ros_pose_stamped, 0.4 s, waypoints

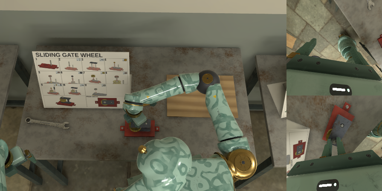R 433 22 929, 0 0 -100, -95 -31 0, 16. L 319 486 1142, 0 0 -100, 23 -97 0, 110. Base. Camera -62 150 2222, 42 -14 -90, -33 -95 0
right_pose: {position: {x: 0.4334, y: 0.0218, z: 0.9287}, orientation: {x: -0.808, y: 0.589, z: 0.000, w: 0.000}}
right_gripper: {position: 0.0163}
left_pose: {position: {x: 0.3187, y: 0.4855, z: 1.1416}, orientation: {x: -0.993, y: -0.117, z: 0.000, w: 0.000}}
left_gripper: {position: 0.1100}
base: {forward: 0.0000, left: 0.0000, turn_left: 0.000}

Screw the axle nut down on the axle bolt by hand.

right_pose: {position: {x: 0.4339, y: 0.0221, z: 0.9283}, orientation: {x: -0.484, y: 0.875, z: 0.003, w: 0.002}}
right_gripper: {position: 0.0123}
left_pose: {position: {x: 0.3188, y: 0.4856, z: 1.1416}, orientation: {x: -0.993, y: -0.117, z: 0.000, w: 0.000}}
base: {forward: 0.0001, left: 0.0002, turn_left: 0.000}
